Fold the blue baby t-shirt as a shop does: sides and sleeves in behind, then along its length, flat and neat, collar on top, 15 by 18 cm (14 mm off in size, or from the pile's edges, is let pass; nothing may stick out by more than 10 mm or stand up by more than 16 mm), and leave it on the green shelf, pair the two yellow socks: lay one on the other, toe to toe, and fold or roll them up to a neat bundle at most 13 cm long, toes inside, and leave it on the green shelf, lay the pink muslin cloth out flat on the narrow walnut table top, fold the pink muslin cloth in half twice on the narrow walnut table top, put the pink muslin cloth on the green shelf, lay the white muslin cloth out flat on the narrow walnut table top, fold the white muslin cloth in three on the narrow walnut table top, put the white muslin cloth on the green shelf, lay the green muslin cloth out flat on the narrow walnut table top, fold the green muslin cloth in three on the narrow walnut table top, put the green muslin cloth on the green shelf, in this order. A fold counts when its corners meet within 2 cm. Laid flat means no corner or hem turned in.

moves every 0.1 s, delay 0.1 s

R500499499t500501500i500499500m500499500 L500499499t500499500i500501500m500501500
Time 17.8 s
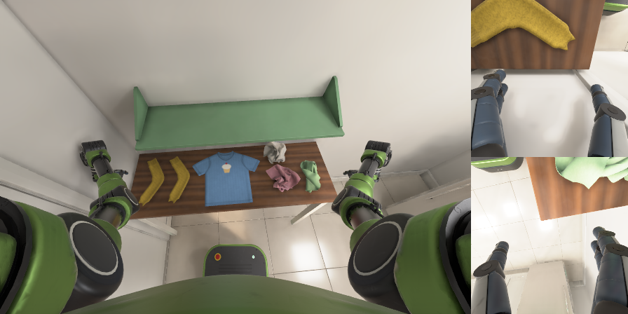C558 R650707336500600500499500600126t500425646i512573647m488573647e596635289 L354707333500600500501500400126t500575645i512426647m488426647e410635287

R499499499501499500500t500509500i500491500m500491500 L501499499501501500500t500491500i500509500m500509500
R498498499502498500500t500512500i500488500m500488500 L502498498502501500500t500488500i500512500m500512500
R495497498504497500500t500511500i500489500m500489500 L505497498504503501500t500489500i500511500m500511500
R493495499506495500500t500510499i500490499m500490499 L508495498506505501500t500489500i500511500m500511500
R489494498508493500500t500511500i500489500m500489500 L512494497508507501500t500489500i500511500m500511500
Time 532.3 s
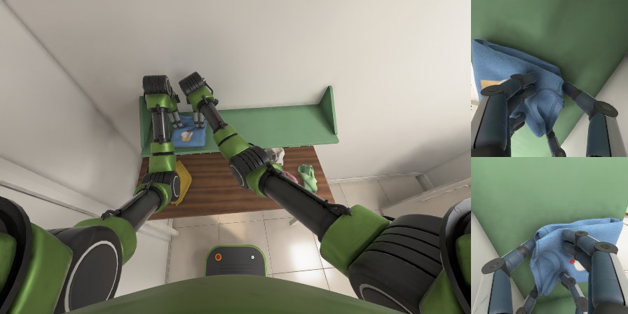C559 R459656392493599492505492400038t500472645i512527646m488527646e511615308 L433656392508599493477509597039t500529645i512473646m488473646e440637301

R502499503t500506498i500496499m500496499 L501499503t500493498i500506499m500506499
R501498503502500500500m500495499 L501499503501500500500t500491498i500507499m500507499
R501499503t500504499i500497500 L501499503502500500500t500494499
R501499503t500500501m500499500 L501499503t500498500i500502500
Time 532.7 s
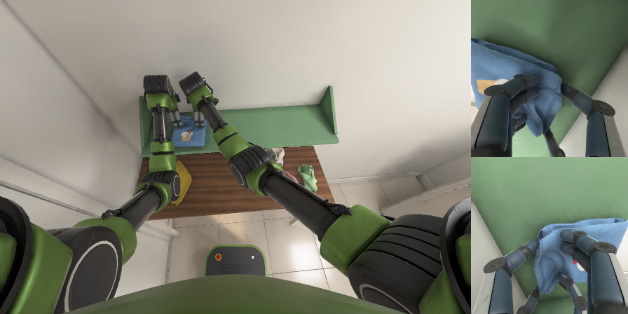C559 R459656394494600493505494400029t500477644i512524645m488522646e511615308 L433656394507600494477507597025t500521643i512479645m488479646e440637302

Ri500500501 Li500501500m500501500
Lt500501501
Lt500502501i500500501m500500501
Rm500500501 L501498499i500499501m500499501
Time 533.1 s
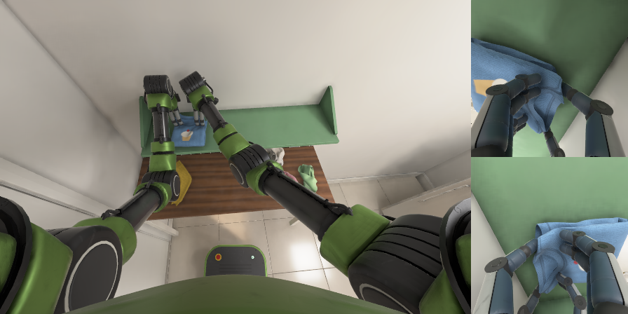C559 R459656394493600494505494400030t500476645i512524646m488522646e511614308 L433656394507600495477506597025t500521644i512479646m488480646e440637302

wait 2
Lt500501501
R501499498501500500500 L501499499
R501499499502500500500 L501499500501500500500
R501499500503500500500 L501499501503500500500
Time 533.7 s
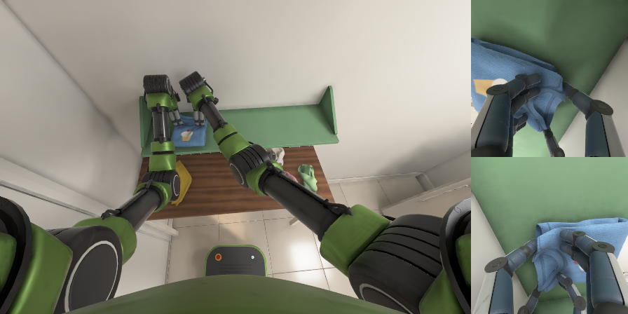C559 R459656394494600494505495400030t500476645i512524646m488522647e511614308 L433656395507600495477506597027t500523645i512479646m488479646e440637302

R501498503505500501500 L501498502505500500500
R501497505506500501500 L501497503507500501500
R501495506509500501500 L501496505509500501500
R501493507511501501500 L501494506511500501500
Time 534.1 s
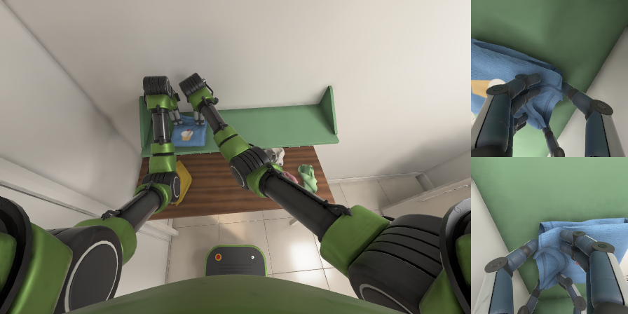C559 R459656396493600500505501400030t500476645i512524646m488523647e511616307 L433656396507600502477500597027t500523646i512479646m488479646e440638300

R501491507513501501500 L501491506512499501500
R501488507513501501500 L501487505513499501500
R501482506512500501500t500496500i500503500m500504500 L501482503512499501500
R501478504510500501500 L501478502511500501500t500503500i500496500m500496500
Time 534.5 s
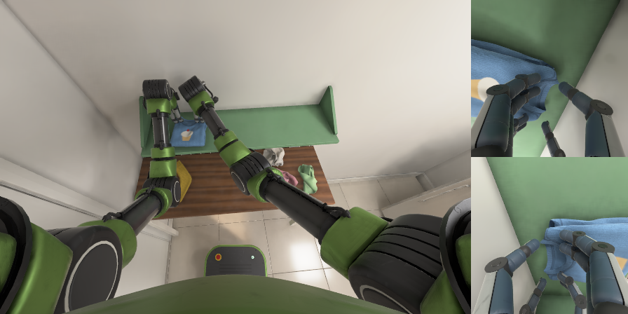C559 R459653399492599514504514401031t500476645i512524646m488523647e512620304 L433652399506599515476487596027t500523646i512479646m488479646e440641297

R501476502508500501500 L501476500t500505500i500495500m500494500
R501477500 L501477498505500501500t500504500m500495500
R501481498503500500500 L501480496
R502484497 L501484495502500500500
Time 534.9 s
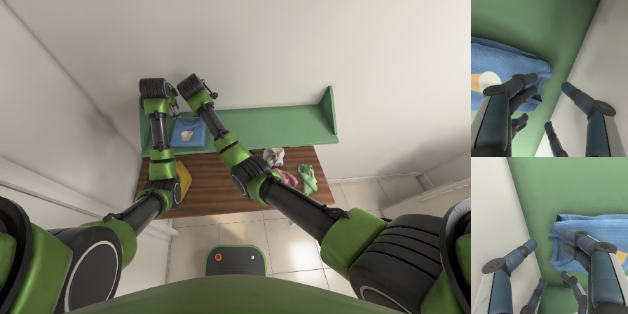C559 R459646400491597521504521402037t500472645i512527646m488526647e512621303 L433646399505597522476480595036t500527646i512474647m488474646e440641297

R502488496501500500500 L502488495
R502491496 L502491496
hold
L501496498
